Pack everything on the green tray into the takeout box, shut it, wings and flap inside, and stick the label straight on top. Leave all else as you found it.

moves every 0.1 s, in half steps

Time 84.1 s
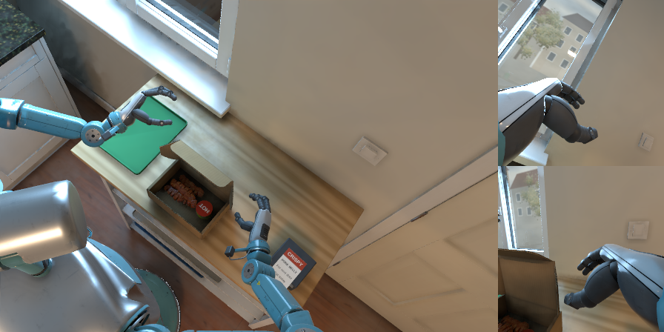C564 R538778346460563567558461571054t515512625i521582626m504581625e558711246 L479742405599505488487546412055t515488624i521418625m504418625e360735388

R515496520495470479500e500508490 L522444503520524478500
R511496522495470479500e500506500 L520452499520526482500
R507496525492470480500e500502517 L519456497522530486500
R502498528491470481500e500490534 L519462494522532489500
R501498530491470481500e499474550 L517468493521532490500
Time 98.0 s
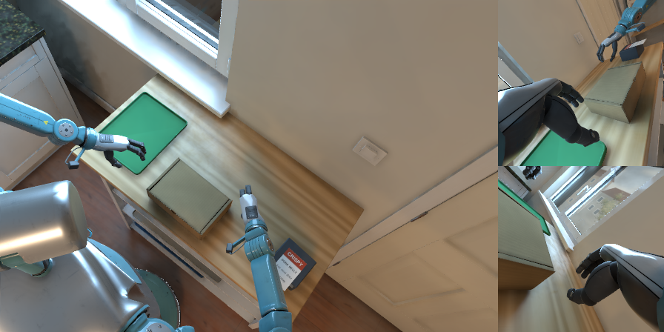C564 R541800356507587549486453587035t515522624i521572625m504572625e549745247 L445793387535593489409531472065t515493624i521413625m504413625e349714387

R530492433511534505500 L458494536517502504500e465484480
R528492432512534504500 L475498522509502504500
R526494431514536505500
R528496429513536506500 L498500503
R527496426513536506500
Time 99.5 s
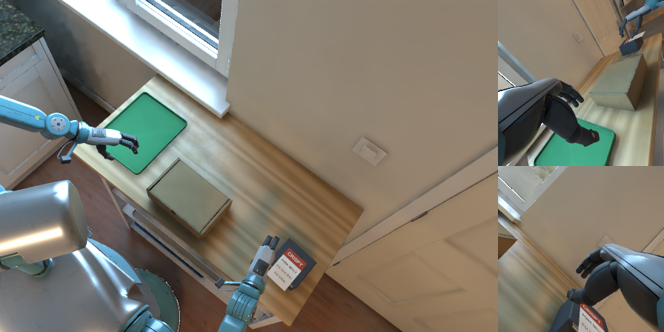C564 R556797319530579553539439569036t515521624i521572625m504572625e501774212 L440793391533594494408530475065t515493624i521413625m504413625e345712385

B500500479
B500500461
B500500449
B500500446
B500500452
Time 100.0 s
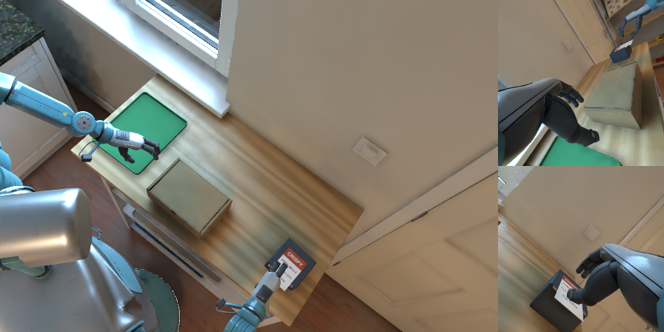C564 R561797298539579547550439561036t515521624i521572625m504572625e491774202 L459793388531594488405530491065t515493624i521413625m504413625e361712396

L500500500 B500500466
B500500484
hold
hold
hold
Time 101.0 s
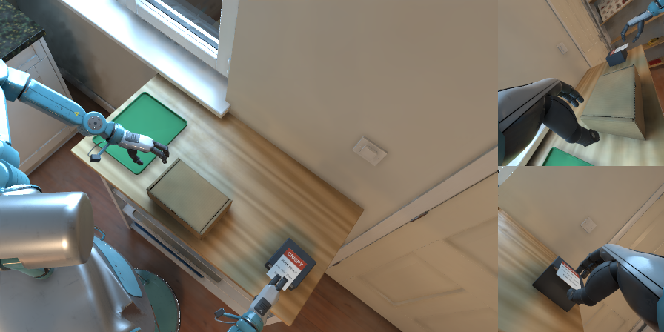C564 R562804292541579546553439559036t515521624i521572625m504572625e485775200 L464793386531594487405530495065t515493624i521413625m504413625e369712400

R500524500500502500500
R500510500
R500502500
hold
hold
R507504507t500504500i500497500m500495500 Lt500495500i500505500m500505500
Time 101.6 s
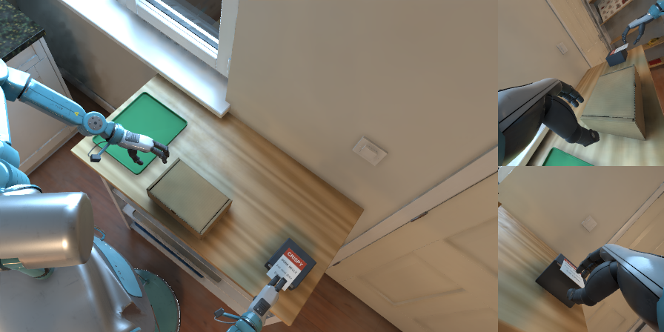C564 R562807292541579545553439559035t515521624i521572625m504572625e484776201 L464793386531594487405530495065t515493624i521413625m504413625e369712400

R512508514501500498500
R517510517t500504500i500496500m500495500 Li500505500m500505500
R516506519t500503500i500497500m500495500 Lt500496500i500505500m500505500
R516502519t500503500i500497500m500495500 Lt500496500i500505500m500505500
R514500515t500503500i500497500m500495500 Lt500496500i500505500m500505500
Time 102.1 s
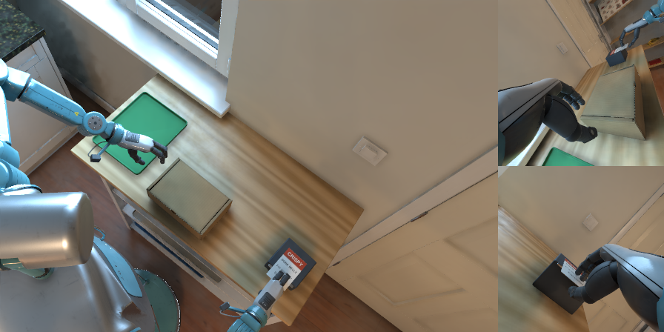C564 R566808297542579546553438558023t516527624i521567625m504563625e487777205 L464793386531594487405530495050t515486624i521421625m504422625e369712400

R509500509t500503500i500497500m500495500 Lt500496500i500505500m500505500
Rt500503500i500497500m500495500 Lt500496500i500505500m500505500
R500500500t500503500i500497500m500495500 Lt500496500i500505500m500505500
Rt499504500i500497500m500499500 Lt500496500i500505500m500505500
Ri500496500 Lt500496500i500505500m500505500
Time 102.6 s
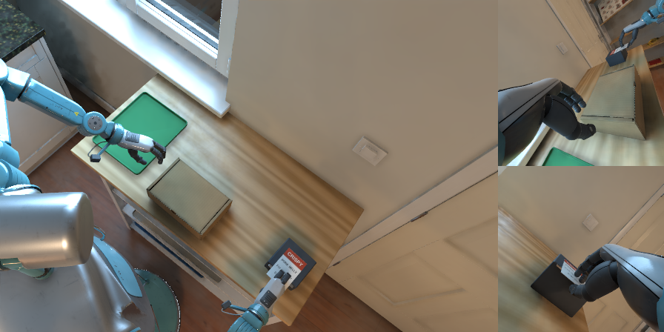C564 R567808298542578546553438558015t515531624i521562625m504559626e489778207 L464793386531594487405530495036t515481624i521429625m504429625e369712400

Rt500498500 Lt500496500i500505500m500505500
Ri500496500 Lt500495500i500505500m500505500
Ri500496500 Lt500495500i500505500m500505500
Rt500499500i500496500 Lt500495500i500506500m500505500
Ri500496500 Lt500495500i500506500m500505500
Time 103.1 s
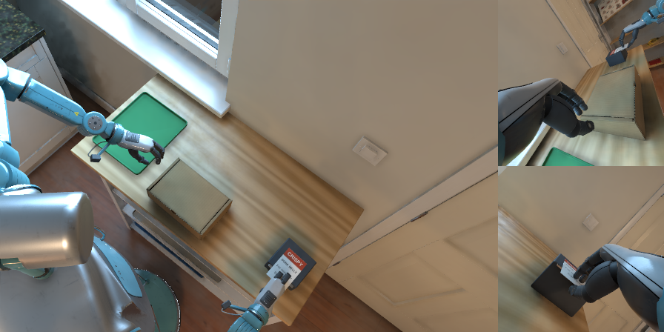C564 R567808298542579546553438558015t515528624i521557625m504560626e488778207 L464793386531594487405530495022t516474625i521437626m504437625e369712400

Ri500496500 Lt500495500i500506500m500505500
R500498500t500505499i500498499m500498499 Lt499495500i500506500m500505500
R498490499t500508499i500497499m500497499 Lt499495500i500506500m500505500
R498480496t501508498i500497498m500497499 Lt500495500i500506500m500505500
R496468495t501507499 Lt500494500i500506500m500505500
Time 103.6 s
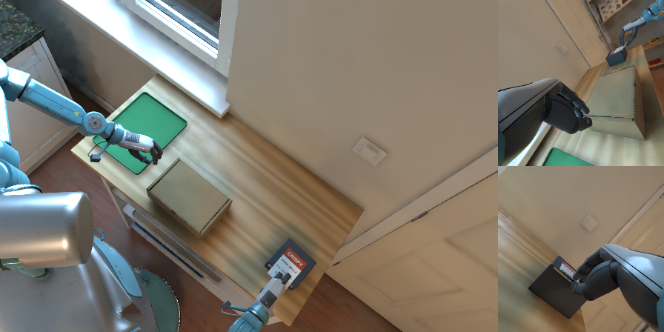C564 R566805297542579546553438558004t516535623i521554624m504556625e488777206 L464793386531594487405530495006t515467625i521446626m504445626e369712400

R495460494t500505499i500497499m500498500 Lt500494500m500505500
R491450491t500504499 Lt500494500m500504500
R491442491t500504498i500496499m500498499 Lt500494500
R491436491t501505499i500495499m500497499 Lt500497499i500501499
R492430490t501506499 Lt500494498i500504498m500502499
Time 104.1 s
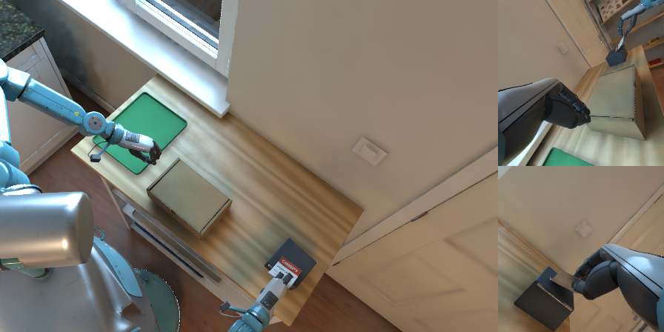C564 R564790295542579546553438558000t516539622i521551624m504554624e488775202 L464793386531594487405530495000t515460625i521449626m504449626e369712400

R491428491t500506498i500495498m500497499e509490487 Lt501489496i499508497m500504498
R493432493t500508497i499493497m500496499e511492491 Lt501494498i500504498m500502499
R495448494t501509497i499492497e512494494 Lt501497499i500503499m500501500
R496468495t501510497m501496499e508496496
R500484497t501511496i499491496
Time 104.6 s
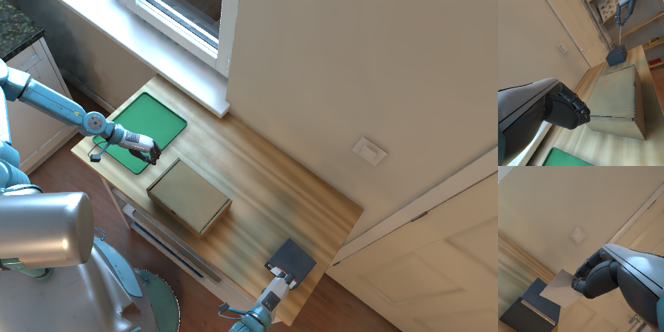C564 R563777293542579546553438558000t516540623i521550624m504552624e491773199 L464793386531594487405530495000t515459624i522449626m504451625e369712400

R500494500t501513495i499490496m501496498
Rt501514495m500495498 Li499503499
Ri499489496
R500500500t502514495
Rt502515495i500488495m500495498
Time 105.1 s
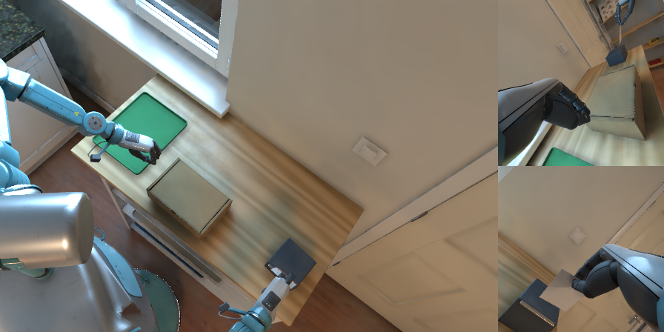C564 R563776293542579546553438558000t515540623i519550625m504552624e491773199 L464793386531594487405530495000t515459624i521449626m504451625e369712400

L503500500500502500500
L519500494502512501500t500497499i500503499
L540498489506522502500
L556498483508530503500
L561496482508534503500
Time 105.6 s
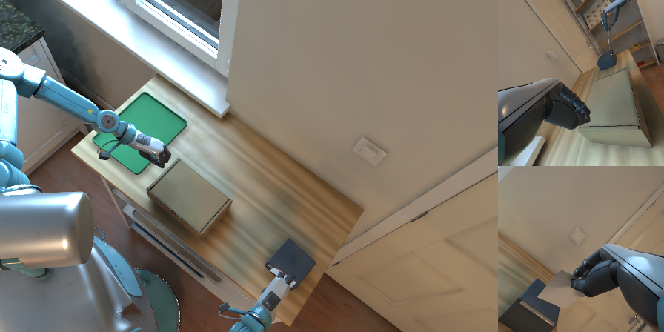C564 R563776293542579546553438558000t517540623i524549625m504552625e491773199 L472793384527595486405529513000t515459624i521449626m504451625e378712403

L564496481509534501500
L564496481509534501500
L564498479508536503500
L564498479508536503500
Rt501516494m501494497 L563496480509536501500
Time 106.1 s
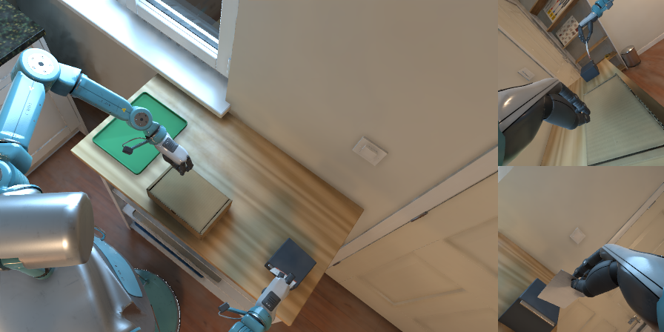C564 R563776293542579546553438558000t517540623i524549625m504552625e491773199 L489792378520597485414525545000t515459624i521449626m504451625e398713405

L561496482509534501500
L550498484508528503500
Ri496488494 L538498488506520502500
L520498492503512500500
L507500497
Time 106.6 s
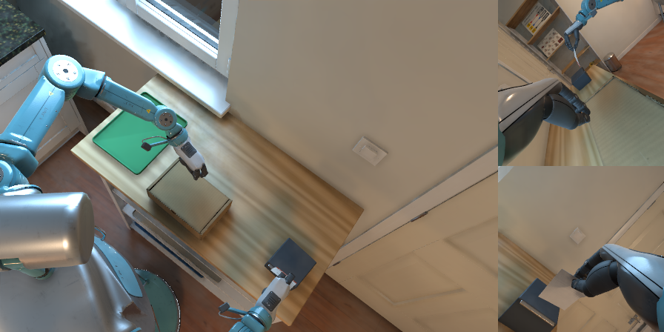C564 R563776293542579546553438558000t516540623i520550625m504552625e491773199 L499791375516598486425521562000t515459624i521449626m504451625e413714403

hold
hold
B500500501
B499501511
B497502529
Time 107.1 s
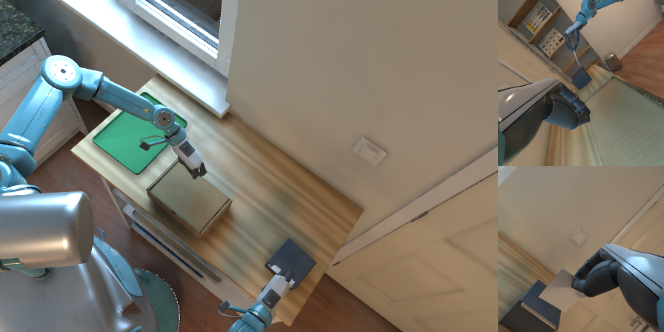C564 R562777296541579547551438559000t515540623i520550625m504551625e492773200 L497792376516598487423521560000t515459624i521449626m504451625e411715403

B494503545
B493503552
B494503549
B496502536
B498501518
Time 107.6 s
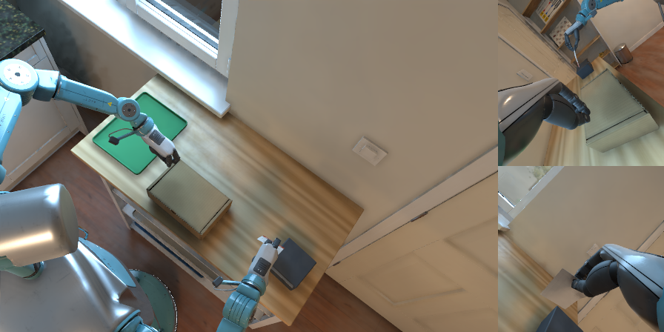C564 R554776317533579553541438567000t515540623i520550625m504551625e501773211 L476791385519598490414521547000t515459624i521449626m504451625e387715397

hold
hold
hold
hold
hold
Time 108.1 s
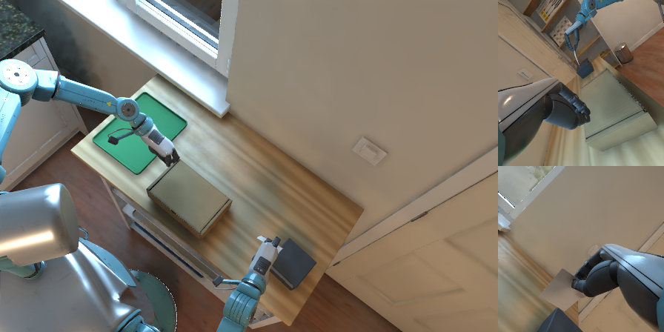C564 R554776317532579553541438567000t515540623i520550625m504551625e501773211 L476792385519598490414521547000t515459624i521449626m504451625e387715397

R492502519493500507500
R482504536484500516500
R473504552478498521500
R464504558474500523500e563500573
R454500563471502524500e575488582
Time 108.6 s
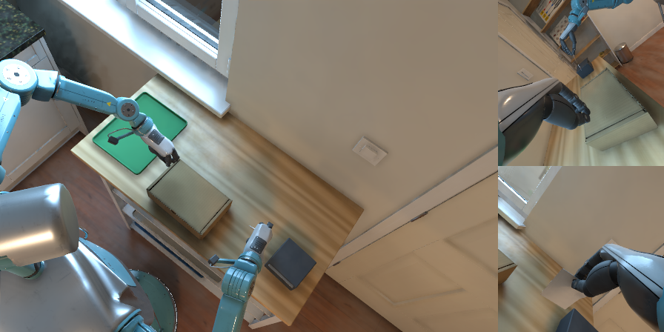C564 R547778328519591538549458576000t515540623i520550625m504551625e510775224 L476792385519598490414521547000t515459624i521449626m504451625e386715397

R445498564472502522500e579476589
R435494569476504520500e593454590
R429494567479506517500e588442593
R432494562488506511500e584426586
R434494556497506505500e575416577
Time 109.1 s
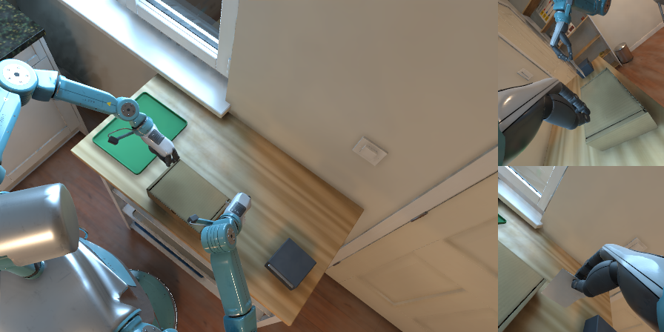C564 R529777345507597521558479579000t515540623i520550625m504551625e533763248 L476792385519598490414521547000t515459624i521449626m504451625e386715397

R441496546502506501500e565406575
R445496540506506499500e558392574
R452498534508506496500e547382576
R455500532509504494500e526386582
R454502531511504495500e506384592
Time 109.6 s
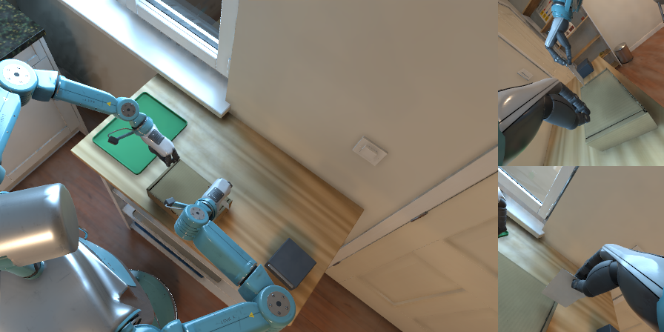C564 R516776355513596527561471574000t515540623i520550625m504551625e546735269 L476791385519598490414521547000t515459624i521449626m504451625e387715397

R455506530515506493500e486382605
R458506529514506490500e462396607
R455510532515506489500e440422607
R449516535522508486500e414446613
R446520535526508484500e402476605
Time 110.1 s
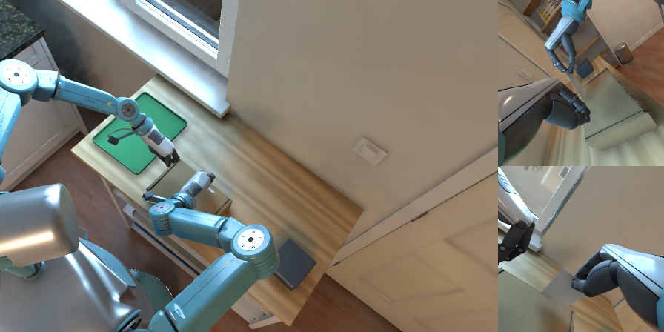C564 R504779365525587542561452563000t515540623i520550625m504551625e534711297 L476791385518598490414521547000t515459624i521449626m504451625e386715397

R454518531522506486500e418500575
R469514520514504490500e445508544
R486508510e471506521
R495504504501502498500e486502510
Re496502502
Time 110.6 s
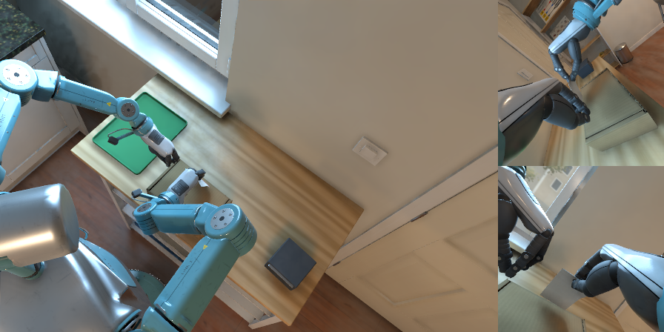C564 R499781369532582548559443557000t515540623i520550625m504551625e521712309 L476792385519598490414521547000t515459624i521449626m504451625e386715397

hold
hold
hold
hold
Re502502501 L500498500e499500502
Le496502502
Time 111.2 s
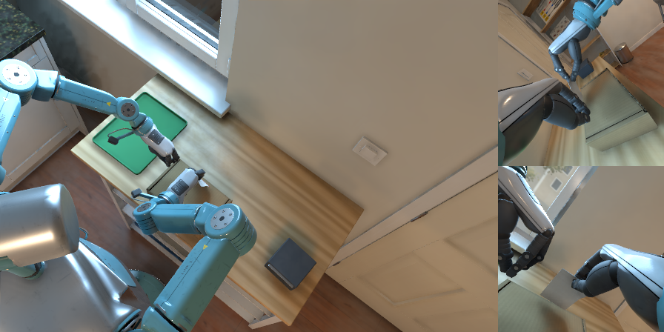C564 R498782369531582548560443557000t515540623i520550625m504551625e521712309 L476791385519598490414521547000t515459624i521449626m504451625e386715397

R500498500e507506500 Le495506504
Re508508499 Le495506504
Re510512500 Le494508505
Re510510500 Le492508504
Re510514500 Le492512504
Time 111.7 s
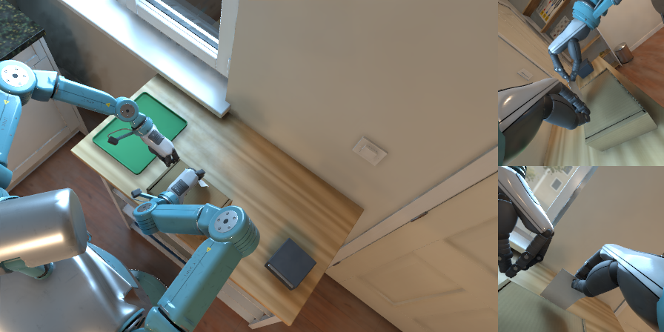C564 R498781369531582548560443557000t515540623i520550625m504551625e523715309 L476791385519598490414521547000t515459624i521449626m504451625e385717398

Re510514500 Le492510504
Re510514500 Le493512503
R500500500e508512499 Le495512504
Re506510499 L500500500e496508502
R500502500 L500502500
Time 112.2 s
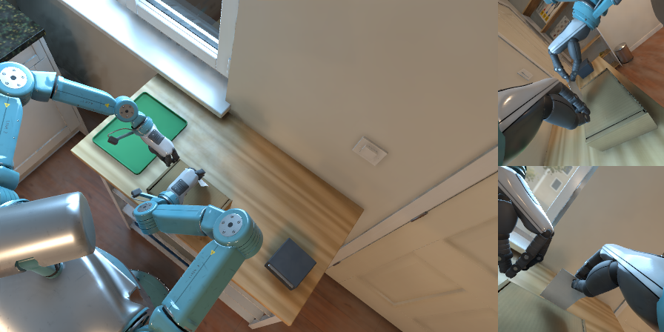C564 R498781369531582548560443557000t515540623i520550625m504551625e525718308 L476791385519598490414521547000t515459624i521449626m504451625e383719399

Rt503515494m500496498e502506501 Le500506500
R500502500
hold
hold
hold
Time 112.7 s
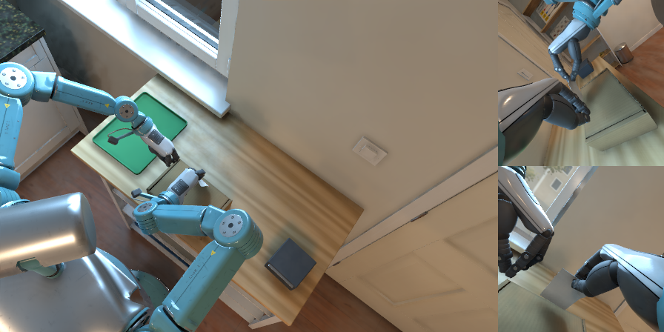C564 R498781369531582548560443557000t516540623i520550625m504551625e526718308 L476791385519598490414521547000t515459624i521449626m504451625e383720399

R497510498501494498500
R495520494501490498500
R492522490500490500500
R492518490500492500500
R491516489499496502500
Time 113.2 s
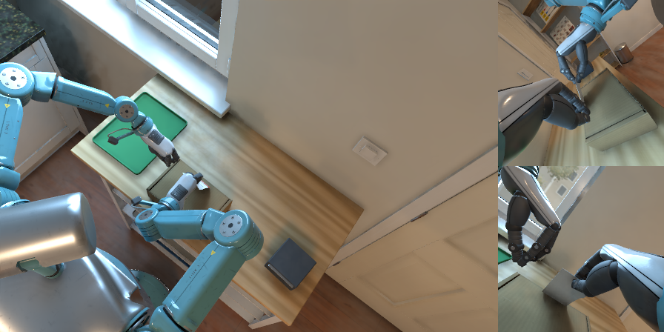C564 R497786367528581551555443561000t516540623i520550625m504551625e526720308 L476791385519598490414521547000t515459624i521449626m504451625e383720399

R489518485 L504502498
R485520482496500502500 L520508489
R484522481495500504500 L537514479
R485526480494500505500 L547516474
R484530477492500504500 L550518474
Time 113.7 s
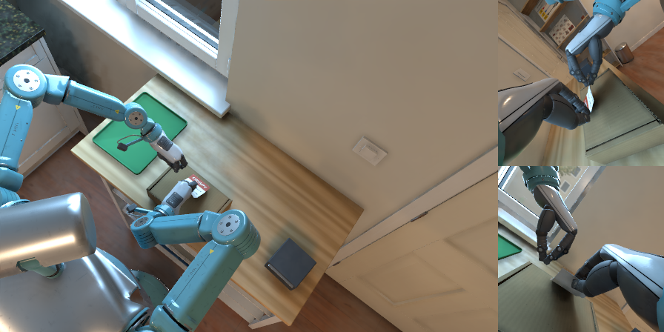C564 R493792362526584547557447563000t516540623i520550625m504551625e525724310 L484794381518598490414521547000t515459624i521449626m504451625e390721399

R483532479492500504500 L548518473
R485534482491500506500 L547520472
R489534485493500507500 L544520472
R490534486493500507500 L543522474
R491534489493500507500 L537526475
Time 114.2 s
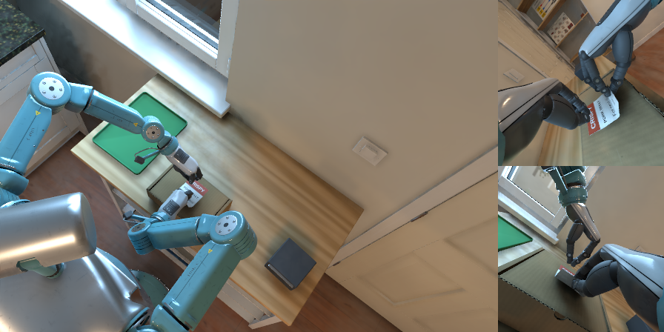C564 R489801358521589541559455567000t516540623i520550625m504551625e524730311 L496800374518598490414521547000t515459624i521449626m504451625e404724397

R491532489492500504500 L530528477
R495518494 L519524484
R498512496 L510522492
R502508501499500502500 L506520499
L502520501
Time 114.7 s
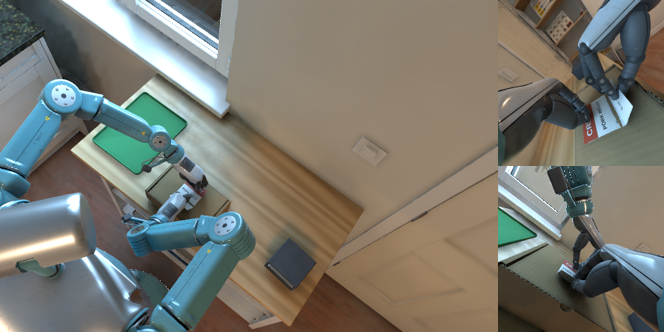C564 R488804356519590539560458568000t516539623i520549625m504551625e523732311 L500806371519598490414521547000t515459624i521449626m504451625e410728396

hold
L499510502502500501500t501490497i499507497m500502498
Lt502484494i498512495m500505497
Lt502482493i498513494
R502500501 Lt502484492i499513494
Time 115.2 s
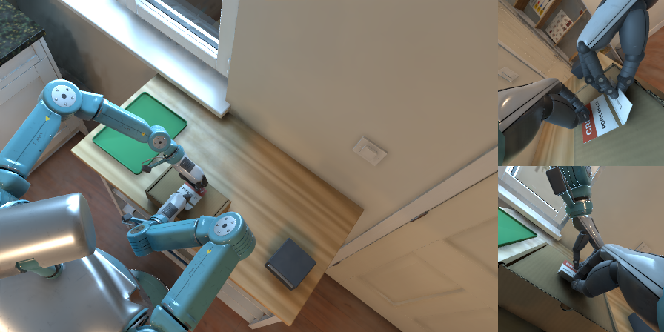C564 R488804356519590539560458568000t516539624i520549625m504551625e523732311 L499806371518598490414521547000t514456623i520449625m504452624e410728395

Lt503485493
Li500512495
R502502501 Lt502486493
Rt502514495i500489495m500497499 Lt502488494i498509496
Rt501506498i500495498m500499499 Lt501496497i499504498m500501499
Rt500499500i500501500m500501500 Lt501493497i499506497m501502499
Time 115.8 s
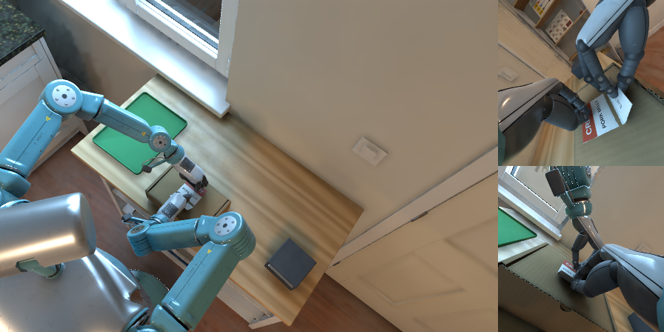C564 R488803356519590539560458568000t516539624i520550625m504552625e524732311 L500806371518598490414521547000t514456622i522450625m504452624e410728395

Rt500499500 Lt502486494i498511495m501504498
Rt500498500i500502500m500502500
Rt500498500i500503500m500503500
Rt500496500i500506500m500505500 Lt502486495
Rt500490500i500511500m500510500 Li497511496
